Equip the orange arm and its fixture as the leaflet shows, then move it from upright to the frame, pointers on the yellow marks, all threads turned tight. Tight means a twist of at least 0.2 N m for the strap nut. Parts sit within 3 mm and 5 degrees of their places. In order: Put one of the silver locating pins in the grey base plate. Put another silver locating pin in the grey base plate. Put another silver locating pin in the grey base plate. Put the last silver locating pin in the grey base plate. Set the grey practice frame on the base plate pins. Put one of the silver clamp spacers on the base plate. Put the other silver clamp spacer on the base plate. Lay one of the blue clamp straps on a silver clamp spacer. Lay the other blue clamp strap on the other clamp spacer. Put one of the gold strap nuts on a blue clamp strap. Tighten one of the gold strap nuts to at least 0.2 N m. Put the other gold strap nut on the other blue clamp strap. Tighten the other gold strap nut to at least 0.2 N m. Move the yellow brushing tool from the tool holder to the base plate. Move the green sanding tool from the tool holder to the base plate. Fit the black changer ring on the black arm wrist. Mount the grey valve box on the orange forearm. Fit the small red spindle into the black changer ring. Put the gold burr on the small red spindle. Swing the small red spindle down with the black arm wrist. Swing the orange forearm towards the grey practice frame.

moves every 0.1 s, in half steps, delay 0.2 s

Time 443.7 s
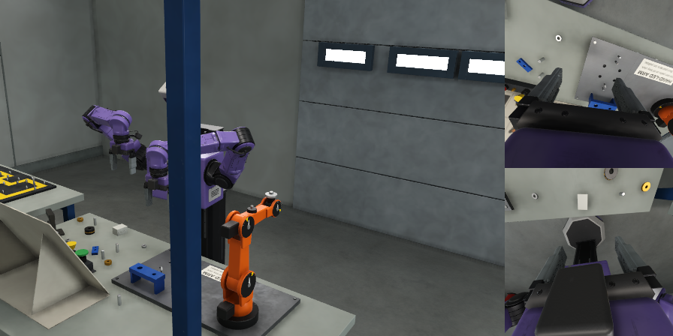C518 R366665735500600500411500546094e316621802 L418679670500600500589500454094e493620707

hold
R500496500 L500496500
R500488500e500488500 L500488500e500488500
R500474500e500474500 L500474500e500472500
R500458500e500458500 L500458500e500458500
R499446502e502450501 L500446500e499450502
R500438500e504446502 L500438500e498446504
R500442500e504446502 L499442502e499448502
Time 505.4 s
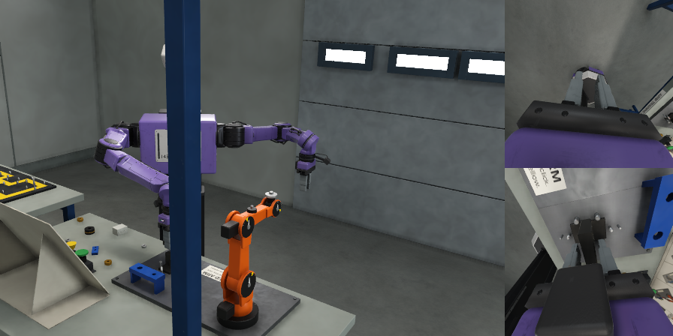C518 R434705643500600500444500417036e366630688 L563681739499600500452500412026e539636819

R481428509e468464500
R452422523
R418432536
R397454544e382456519
R386474551e377474525
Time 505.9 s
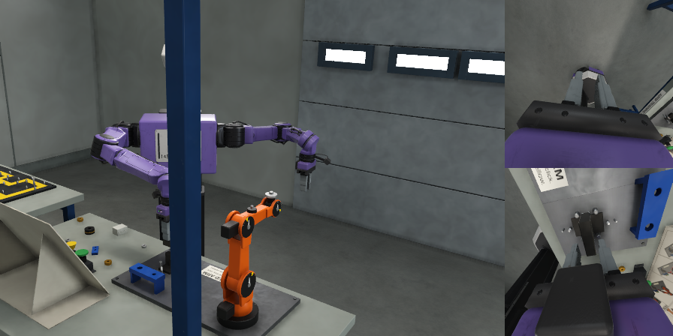C518 R429693646500600499445500417036e355622689 L563681739499600500452499412026e539636819

R383490554e378486534
R382498555e381494542
R382506555e386498551
R380510555502502501504e390506558
R381514553e395514565
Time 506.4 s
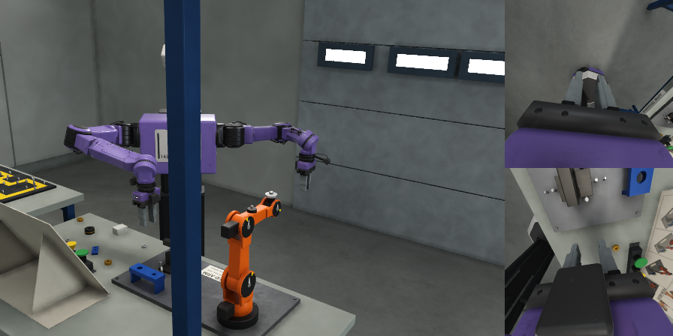C518 R404688657501600499445500417036e328618697 L563681739499600500452499412026e539636819

R383516554e398518575
R383520554e403522583
R383524554e408528592
R383526554e416534600
R385530554
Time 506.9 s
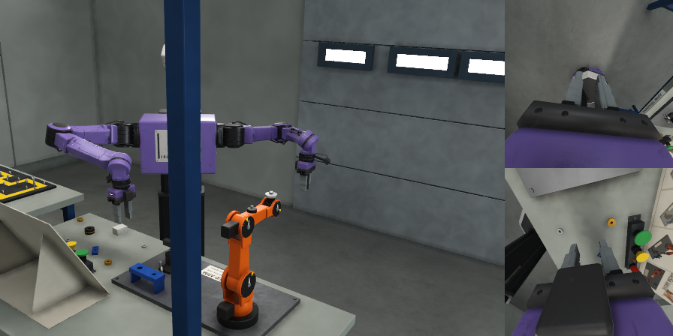C518 R378691669501600499444500417040e305622714 L562681739499600500452500412026e539636819

R385532554
R386536553
R386538553
R388542551
R388546551
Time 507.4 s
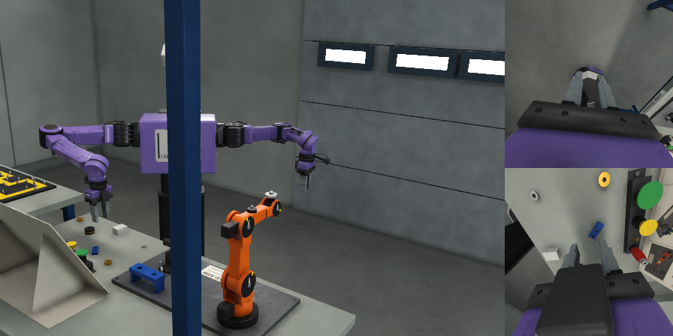C518 R355697679501600499444500417040e292629734 L562681739499600500452500412026e539636819

R391552550
R393558549
R400566548
R409576543
R431576532
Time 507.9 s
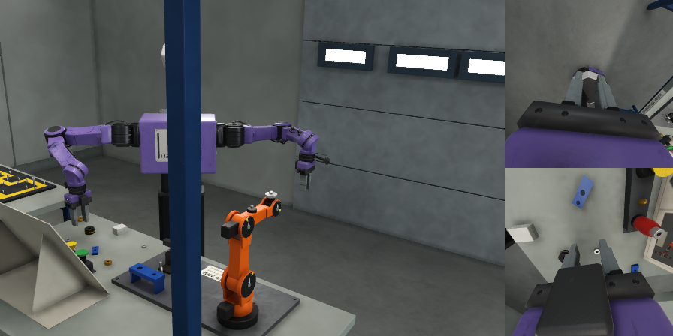C518 R328709691501600499444500417040e288638765 L562681739499600500452499412026e539636819

R456572519
R479552509
R492528503
R499508502
hold
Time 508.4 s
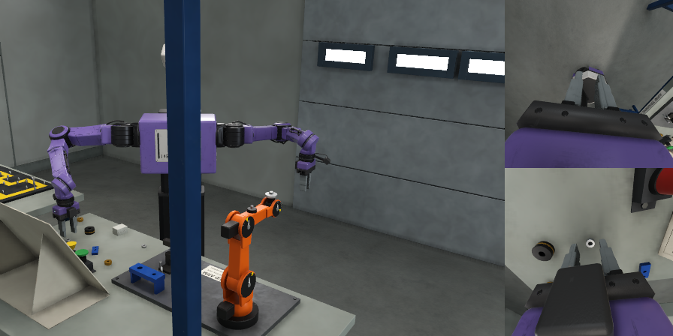C518 R316724697500600500444500417040e288639770 L562681739499600500452500412026e539636819

hold
hold
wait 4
R501500498
hold
hold
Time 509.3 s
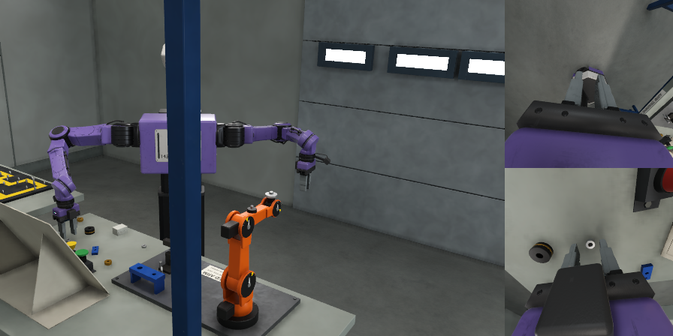C518 R316725697500600500444500417040e288639770 L562681739499600500452500412026e539636819

hold
R502512496500498500500
R500524494
R500532496
R499530497
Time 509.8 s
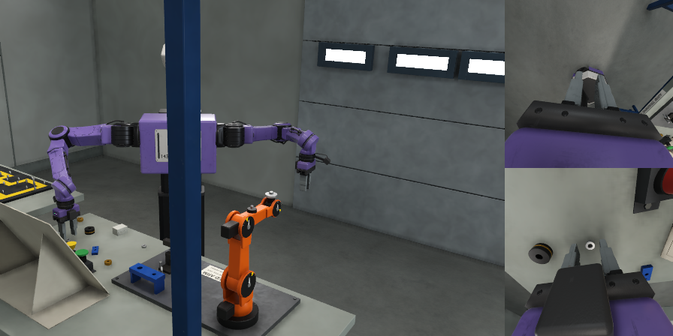C518 R316727696500600500444500417040e288639768 L562681739499600500452499412026e539636819

R500520500
R500510500
hold
hold
hold
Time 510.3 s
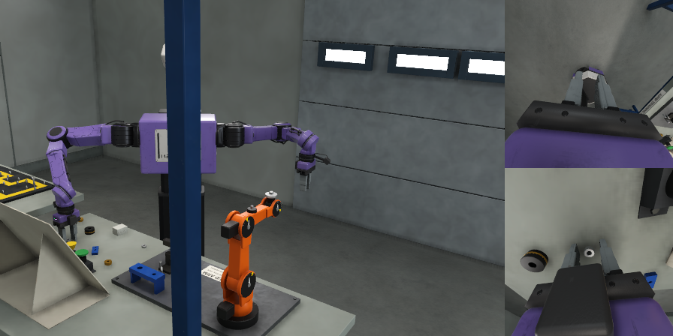C518 R316731696500600500445500417040e288639766 L562681739499600500452500412026e539636819

R500500500500500500460
hold
hold
hold
R504486500
R510462497
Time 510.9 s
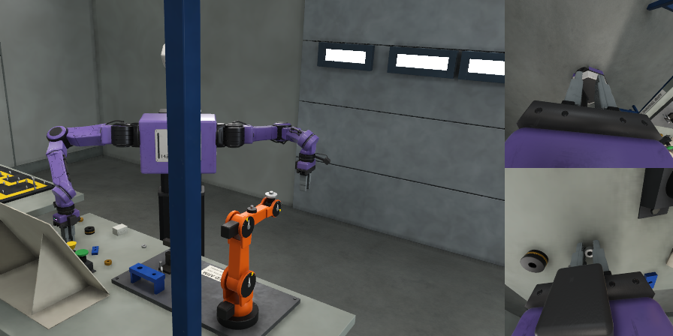C518 R316731696500600500445500417018e288639766 L562681739499600500452500412026e539636819

R532438490500496500500
R562428480500488500500
R594434471502476501500
R611446466502466501500
R619460462502458501500
